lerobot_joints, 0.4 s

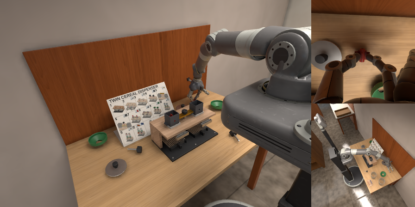R joints 20 88 -17 43 15 45 42, 757 -344 55, 21 -8 -97, -5 -100 8, 14, tips 0 -20 176, 30 125 157, 0 18 178, -30 124 157. Torso joints 920. Base. Camera -93 524 678, 76 -44 -48, -54 -84 -8
{"j1.pos": 20.2, "j2.pos": 87.8, "j3.pos": -16.7, "j4.pos": 43.3, "j5.pos": 14.7, "j6.pos": 44.7, "j7.pos": 42.3, "grip.pos": 9, "thumb_x.pos": 0.0, "thumb_y.pos": -19.8, "thumb_z.pos": 175.7, "index_x.pos": 30.3, "index_y.pos": 124.9, "index_z.pos": 156.7, "middle_x.pos": 0.0, "middle_y.pos": 17.8, "middle_z.pos": 178.3, "ring_x.pos": -30.3, "ring_y.pos": 124.4, "ring_z.pos": 157.4, "t1.pos": 920.3, "forward.pos": 0.0, "left.pos": 0.0, "turn_left.pos": 0.0}

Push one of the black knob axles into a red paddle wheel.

{"j1.pos": 20.2, "j2.pos": 87.8, "j3.pos": -16.7, "j4.pos": 43.2, "j5.pos": 14.7, "j6.pos": 44.7, "j7.pos": 42.3, "grip.pos": 0, "thumb_x.pos": 0.0, "thumb_y.pos": -12.9, "thumb_z.pos": 175.7, "index_x.pos": 30.3, "index_y.pos": 124.8, "index_z.pos": 156.8, "middle_x.pos": 0.0, "middle_y.pos": 8.7, "middle_z.pos": 178.4, "ring_x.pos": -30.3, "ring_y.pos": 123.5, "ring_z.pos": 157.5, "t1.pos": 920.2, "forward.pos": -0.1, "left.pos": 0.0, "turn_left.pos": 0.0}
